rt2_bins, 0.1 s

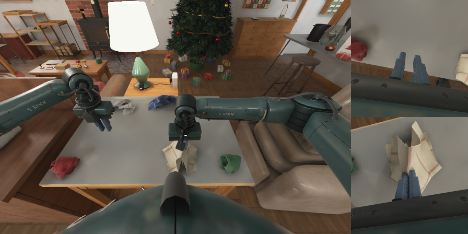R 396 -32 864, 0 0 -100, -3 100 0, 3. L 447 282 921, -1 0 -100, 1 -100 0, 18. Base. Head 0 45. Camera 111 0 1320, 71 0 -71, 0 -100 0

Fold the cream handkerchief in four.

0 128 129 134 128 128 128 247 128 128 128 128 128 128 214 128 128 128 128 128
